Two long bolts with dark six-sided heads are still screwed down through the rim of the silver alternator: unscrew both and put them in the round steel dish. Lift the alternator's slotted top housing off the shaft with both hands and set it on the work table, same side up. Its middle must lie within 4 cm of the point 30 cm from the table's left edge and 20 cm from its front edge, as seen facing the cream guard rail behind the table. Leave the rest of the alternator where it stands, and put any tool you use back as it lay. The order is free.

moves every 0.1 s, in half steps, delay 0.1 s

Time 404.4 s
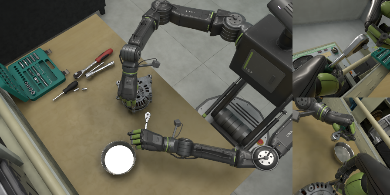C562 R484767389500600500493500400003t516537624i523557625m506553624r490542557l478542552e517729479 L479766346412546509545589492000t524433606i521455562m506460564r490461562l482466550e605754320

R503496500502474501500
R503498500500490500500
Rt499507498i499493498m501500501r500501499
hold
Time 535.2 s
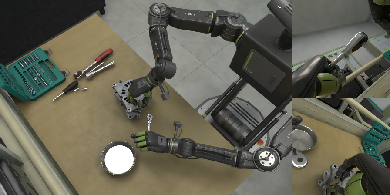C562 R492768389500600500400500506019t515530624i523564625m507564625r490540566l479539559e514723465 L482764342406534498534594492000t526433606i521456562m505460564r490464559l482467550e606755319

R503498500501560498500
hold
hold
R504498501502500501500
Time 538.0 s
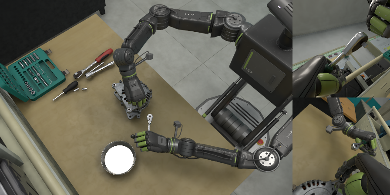C562 R491768389500600501557501418004t515537624i523557625m506555625r490541561l478540555e514730468 L482764342406534498534594492000t526433606i521456562m505460564r490464559l482467550e607755319

R503500500502392501500l501500501
R503496500502400501500t500503499m500499499
R504498501503436500500t500504499
Rr500500499l500500499
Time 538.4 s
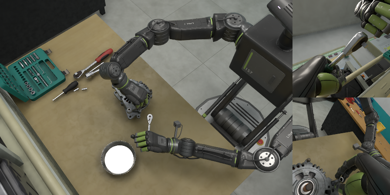C562 R491768389501600499596499470004t515537624i523557625m506555625r490541561l479540556e513728448 L482764341406534498534594492000t526433606i521456562m505460564r490464559l482467550e607755319

R502496504503496503500t500505498i500497499m500497499
R502496501t501506498i500496499r500501498l500501498
Rt502506498r499501498l500501498
Rt502507498i499496499m500496498r499500497l500501498
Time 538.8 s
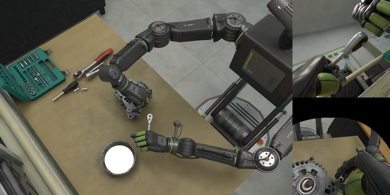C562 R491768389500600501596500472003t514538624i524556625m506555625r490542560l479541554e513728447 L482764342406534498534594492000t526433606i521456562m505460564r490464559l482467550e607755319

Rt501506498r500500498
R504498501499502502500t500503499i499498499m500499499r500500499
R504496501499506502500t499500500i501500500m500501500r500500501l500500501
R502496501500534500500t500498500i500503500m500503501e496500533
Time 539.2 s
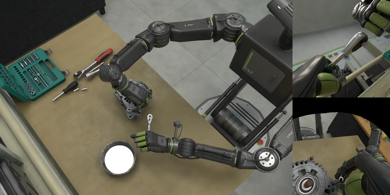C562 R491768389500600500595500470004t515537624i524557625m506555625r490542558l478541553e513728448 L482764341406534498534594492000t526433606i521456562m505460564r490464559l482467550e607755319

R503496500500574500500t500496500i500505500m500505500
R503496503497598500500t500493500i500507500m500509500r500500502l501499502e502506608
R503496503497606500500i500505500m500507500r500498503l501499504
R504496501497606500500r500498504
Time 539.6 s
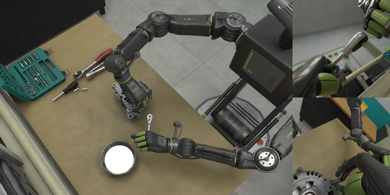C562 R491768390499600502559502419017t514531624i524563625m506563625r490541561l479540555e514728468 L482764342406534498534594492000t526433606i521456562m505460564r490464559l482467550e607755319

R507496498496604499500t501499500l500499504
R507496498496598499500r500500502e523486570
R506496499496592499500r500500502
R506496499497588500500
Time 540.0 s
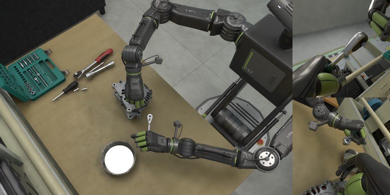C562 R492768390500600501490501401019t515530624i524564625m506564625r490540564l478539559e518726483 L482764341406534498534594492000t526433606i521456562m505460564r490464559l482467550e607755319

R506496499497588500500r500500502
R506496499497588500500r500501501
R504498498498592499500e491502477
R503498497498600499500
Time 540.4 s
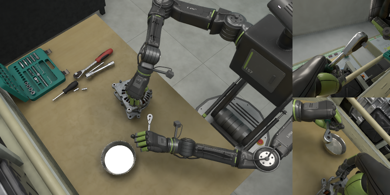C562 R492768390500600501431501428019t515530624i524564625m506564625r490540566l478539559e518725483 L482764342406534498534594492000t526433606i521456562m505460564r490464559l482467550e606755319

R503498497498606499500
R503498497498606499500
R503498500500606500500e482484408
R503498500501606498500e489476400
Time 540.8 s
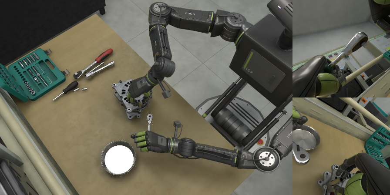C562 R492768389500600500400500497019t515530624i524564625m506564625r490540566l478539559e514724467 L482764341406534498534594492000t526433606i521456562m505460564r490464559l482467550e606755319

R503496500501576498500
R504498501503534500500
hold
hold
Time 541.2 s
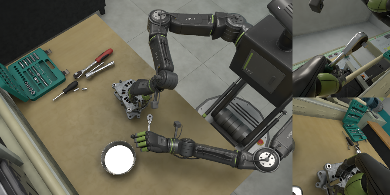C562 R492768390500600500405500531019t515530624i524564625m506564625r490540566l478539559e513722458 L482764342406534498534594492000t526433606i521456562m505460564r490464559l482467550e607755318

Rt500502500i500498500m500498500
Rt500504500i500496500m500496500
Rt500504500i500496500m500496500
R503498500t500504500i500496500m500496500
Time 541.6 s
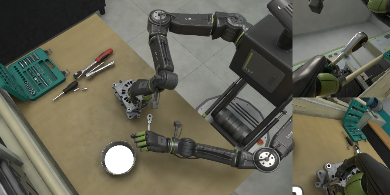C562 R492768389500600501405500531013t515533624i524561625m506561625r490540566l478539559e513722458 L482764342406534498534594492000t526433606i521456562m505460564r490464559l482467550e607755319

Rt500504500i500496500m500496500
Rt500502500i500498500m500499500
Rt500504499i499498499m500498499
Rt500508498i499496499m500496499r500500497l501500498
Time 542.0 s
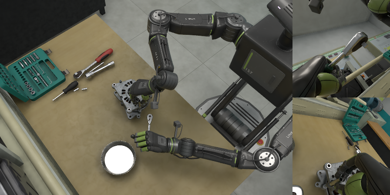C562 R492768390500600501405500531007t515536624i524558625m506558625r490540566l478539559e513722458 L482764341406534498534594492000t526433606i521456562m505460564r490464559l482467550e607755319

Rt500506498m500497499
R503496500500470500500t501503499i499497499r500500497l501500497
R503496500500426500500t501503499r500500497e506498569
R503496503502400501500t501505498i499497499m500498499l500500498
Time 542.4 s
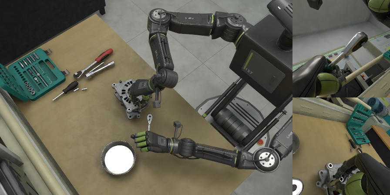C562 R492768389501600501400501506004t516537624i523557625m506556624r490540562l479539556e514722464 L482764341406534498534594492000t526433606i521456562m505460564r490464559l482467550e607755319

R503496503500394503500t500506498i499496499r500500497l500500498
R503496500500394503500t499507498i499495499l500501498
R503496500500396500500t499508498i499494498m500498499r500501497l501501498
R502496501500402500500l500501498e518504551
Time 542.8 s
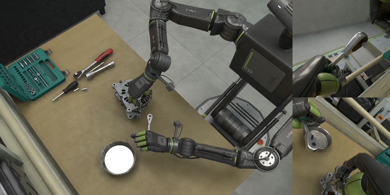C562 R492768390500600502425501434003t515538624i523557625m506556624r490540559l479540554e517724481 L482764342406534498534594492000t526433606i521456562m505460564r490464559l482467550e607755319

R500496500499408502500m500496499r500501498l500501498
R500496500499414502500t501508497
R500496500500416500500r500501498l500501499
R498496499500416500500
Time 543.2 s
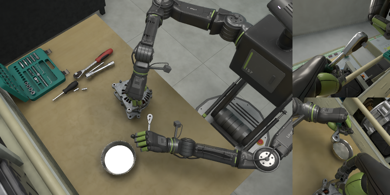C562 R492768390500600501480501402003t515538624i523556625m507556625r490541557l478541552e518726484 L482764342406534498534594492000t526433606i521456562m505460564r490464559l482467550e607755319

R498498499502410501500e484524453 Le497500503
R500500500502400501500r499501499
R503500500502394501500
R503498500502392501500
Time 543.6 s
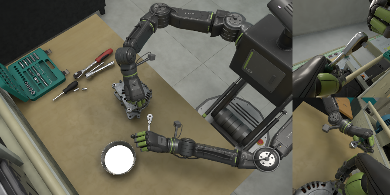C562 R491768389500600501550501413003t515538624i523556625m507555625r490542556l478542551e515730471 L482764341406534498534594492000t526433606i521456562m505460564r490464559l482467550e607755319

R503500500503392500500e487488386
R503500500503394500500
R503498500503420503500
R503498500503462503500
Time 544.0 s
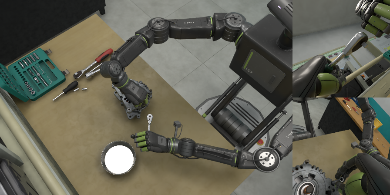C562 R491767389501600500595499468002t515538623i523556625m507555625r490542556l478542551e513728449 L482764341406534498534594492000t526433606i521456562m505460564r490464559l482467550e607755319

hold
Rt501507498i500497499r500501500
Rt501505499m499497499
hold
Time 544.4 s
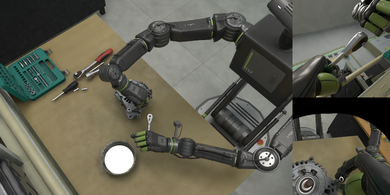C562 R491767389500600500596500472003t515538624i524556625m506555625r490543556l478542551e513727447 L482764342406534498534594492000t526433606i521456562m505460564r490464559l482467550e607755319

R503498500500502500500t500503499i499499500m500498499
R503498500500504500500t500501500m501500500
R503496503500520500500t500499500i500502500m501502500
R503496503499558502500t500497500i500504500m500504500e495504563
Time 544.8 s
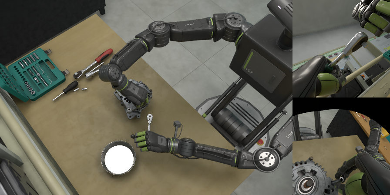C562 R491767389500600501594500466005t515537624i523557625m507556625r490543556l478542551e513727449 L482764341406534498534594492000t526433606i521456562m505460564r490464559l482467550e607755319

R503498503499590502500t500494500i500506500m500507500r500499501l500500501
R503498503497604500500t500493500i500506500m500508500r500498503
R504496501496606499500t500495500m500505500r500497504l501498505e513502604
R506494499496602499500r500499506l500499503
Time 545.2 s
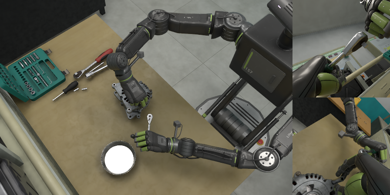C562 R491768390500600501549501413019t515530624i524564625m507564625r490541559l478541553e515729471 L482764342406534498534594492000t526433606i521456562m505460564r490464559l482467550e607755319

R507494498497600500500l501497504
R507494498497594500500r500500503l501498503
R507494498496590499500r500500502l501499503
R506496499496588499500r500500502e509482523
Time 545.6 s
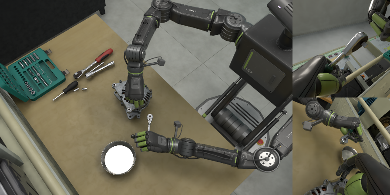C562 R492768390500600501480501402020t515529624i524564625m507565625r490540564l479538558e518727484 L482764341406534498534594492000t526433606i521456562m505460564r490464559l482467550e607755319

R504498498497588500500r500500502
R504498498498590499500l500500501e492502481
R504498498498596499500
R503498500498604499500
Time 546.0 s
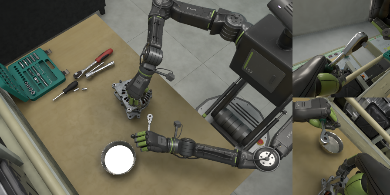C562 R492768390500600500423501436020t515529624i524564625m507565625r490540566l479539559e518725481 L482764342406534498534594492000t526433606i521456562m505460564r490464559l482467550e607755319

R501496498500606500500
R503498497500606500500e481480407
R501498498500608500500
R503498500501592498500e491486416
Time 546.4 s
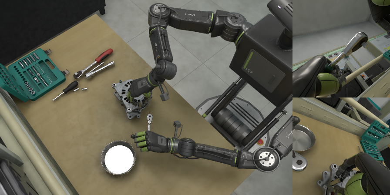C562 R491768389499600499400500510020t515529624i524564625m507565625r490540566l479539559e514723464 L482764341406534498534594492000t526433606i521456562m505460564r490464559l482467550e607755319

R504498501501550498500
hold
hold
hold
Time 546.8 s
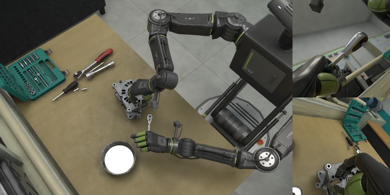C562 R491768390500600500405500531020t515529624i524564625m507565625r490540566l479539559e513722458 L482764342406534498534594492000t526433606i521456562m505460564r490464559l482467550e607755319

Rt500504500i500496500m500496500
hold
Rt500504500i500496500
R503498500t500503500i500496500m500496500
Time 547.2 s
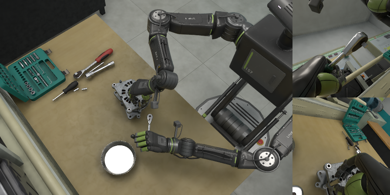C562 R492768389500600500405500531013t515533624i524560625m507561625r490540566l479539559e513722458 L482764342406534498534594492000t526433606i521456562m505460564r490464559l482467550e607755319

Rt500503500i500496500
Rt500503500m500496500
Rm500499500
Rt501507498i499497499m500498499r500500498l500501498
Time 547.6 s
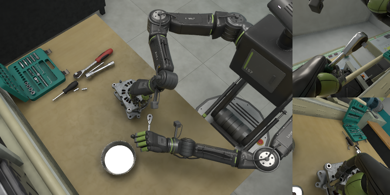C562 R492768389500600500405500531006t515536624i524557625m507557625r490540566l479539559e513722458 L482764341406534498534594492000t526433606i521456562m505460564r490464559l482467550e607755319

R503498500500484500500t501505498r500500497l501500497
R503498500502444501500t500504499l501501497
R503496503502410501500i500496499m500498500r500500497l501501498e510498583
R503496503502396501500t500505499r500500497l500501498
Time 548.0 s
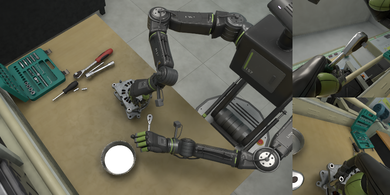C562 R492768389500600501400500495004t515537624i524557625m507556624r490540562l479540556e514722467 L482764341406534498534594492000t526433606i521456562m505460564r490464559l482467550e607755319

R503496503502394501500t500507498i499495499l500500498
R503496500500394500500t500508497i499495498m499498499r500500497l500500498
R503496500499398502500t500509497i498494498m499497498l500501498
R500496500499406502500i499495498r500501497l500501498
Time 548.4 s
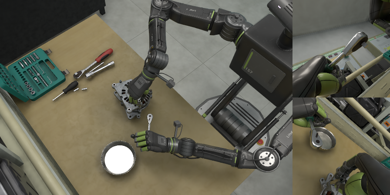C562 R492768389500600502432501427002t514538623i524556625m506556625r490540559l479540553e518724483 L482764342406534498534594492000t526433606i521456562m505460564r490464559l482467550e607755319

R500494500499412502500i499495498m500496498l500501498
R500496500500414500500e500504497
R500496500500416500500t503508497r500501499l500501499
R498498499502414501500
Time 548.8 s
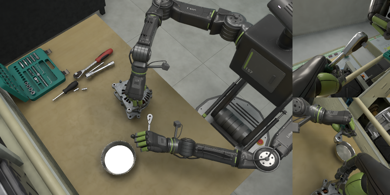C562 R492768389500600501490501401002t514539623i524556625m506556624r490541557l478541551e518726483 L482764341406534498534594492000t526433606i521456562m505460564r490464559l482467550e607755319

R500500500502404501500e483524442
R500498500502396501500t501508498r499501499
R501500498502394501500
R503498500502392501500e485494389 Le499500502
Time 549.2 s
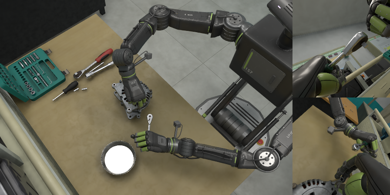C562 R491768389500600500560501420002t515538624i524556625m506555624r490543556l478542551e514730468 L482764342406534498534594492000t526433606i521456562m505460564r490464559l482467550e607755319

R503498500503392500500
R503498500504404501500
R503498500503444503500
R503498503502482501500
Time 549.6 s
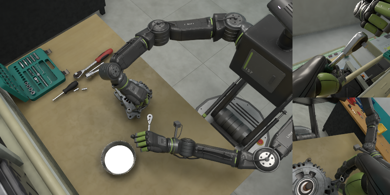C562 R491767389500600500596500471002t514538624i524555625m506556624r489543556l478542551e513728448 L482764341406534498534594492000t526433606i521456562m505460564r490464559l482467550e607755319

hold
Rt502505498i499497499m500498499
hold
hold
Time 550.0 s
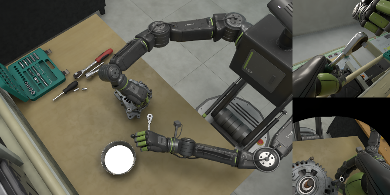C562 R491767389501600500596499472003t514538624i524556625m506556624r489543556l478542551e513728448 L482764342406534498534594492000t526433606i521456562m505460564r490464559l482467550e607755319

R503498500502500501500
R503498500502502501500t501503499i499498499
R503496500500506500500t500501500i500499500m500499500
R503496500499522502500t500498500i500502500m500502500e497498523
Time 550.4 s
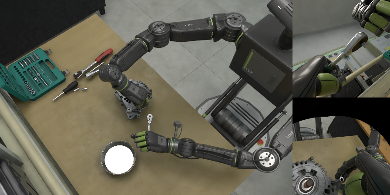C562 R491767389500600501595500470004t514537624i524556625m506556624r489543556l478542551e513728448 L482764341406534498534594492000t526433606i521456562m505460564r490464559l482467550e607755319

R502496501499560502500t500496500i500504500m500504500
R503496503499592502500t500494500i500507500m500507500r500499501l500499501
R505498504497604500500t500494500i500507500r501497503l500500503e507504612
R504496501496606499500m500504501r500498506l500499504
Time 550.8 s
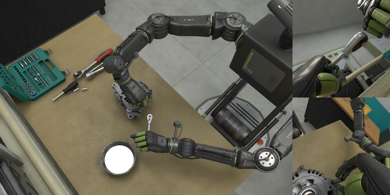C562 R491768390499600502564502423016t514531624i524562625m506562624r490541557l478541552e514728466 L482764342406534498534594492000t526433606i521456562m505460564r490464559l482467550e607755319

R506494499496604499500t501498501l501497504
R507494498496600499500r500500503l501498504
R507494498496594499500r500500502l501499504
R507494498497590500500r500500502
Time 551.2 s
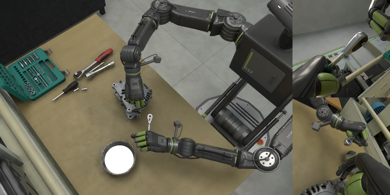C562 R492768390500600501495501400020t515529625i524565625m506564625r490540563l478539558e518727482 L482764341406534498534594492000t526433606i521456562m505460564r490464559l482467550e607755319

R506496499497588500500m500501500r500500502e507482516
R506498499497588500500r500500502 Le494492501
R504496498498592499500r500500502l500500501e493500484
R503496497498598499500
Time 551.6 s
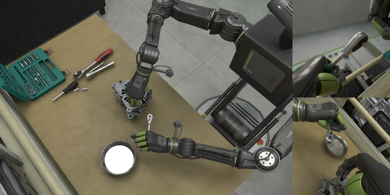C562 R492767390500600501435501424020t515529625i524565625m506565625r490540565l479539559e518725483 L482763342406534498534594492000t526433606i521456562m505460564r490464559l482467550e606754318

R501500498498604499500
R501498498498606499500
R503498500498606499500e482484408
R503498500500608500500
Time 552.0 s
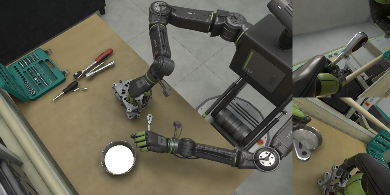C562 R492768389501600499400500491020t515529625i524565625m506565625r490540566l478539560e514724469 L482764342406534498534594492000t526433606i521456562m505460564r490464559l482467550e606755318

R503498500502588501500e492484418
R504498498503546500500
R503498500501514498500
hold
